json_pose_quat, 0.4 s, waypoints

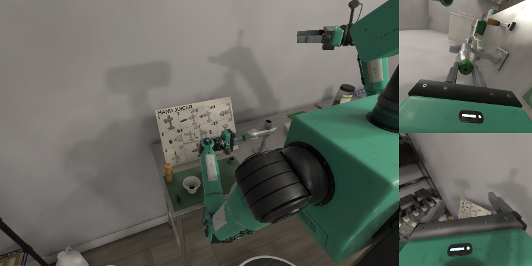R 495 -169 617, 67 73 -10, 73 -68 -5, 110. L 565 -40 146, 0 -100 -1, -5 1 -100, 33. Base. Camera -122 471 796, 74 -29 -60, -37 -93 -1
{"right": {"position": [0.495, -0.169, 0.617], "rotation": [0.285, -0.688, -0.280, -0.606], "gripper": 0.110}, "left": {"position": [0.565, -0.040, 0.146], "rotation": [0.018, 0.020, -0.709, 0.704], "gripper": 0.033}, "base": [0.000, 0.000, 0.000]}

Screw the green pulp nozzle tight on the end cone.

{"right": {"rotation": [0.284, -0.687, -0.280, -0.607]}, "left": {"position": [0.562, -0.040, 0.147], "rotation": [0.074, 0.069, -0.707, 0.700], "gripper": 0.048}}
